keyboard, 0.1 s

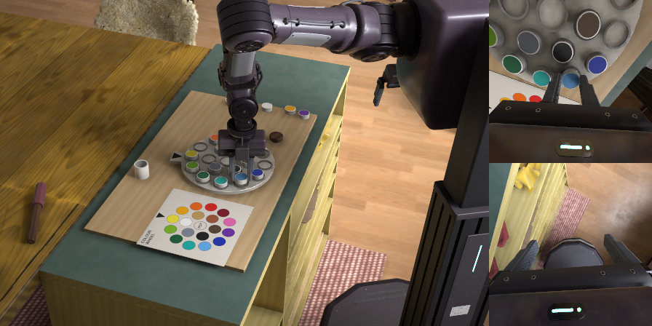R 438 1014 1629, -6 96 27, 98 1 20, 110. L 8 1048 1327, 0 100 0, 100 0 2, 30. Base. Camera 1100, 1 61 80, 100 -2 0

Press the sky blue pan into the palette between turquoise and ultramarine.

L> f3 x10
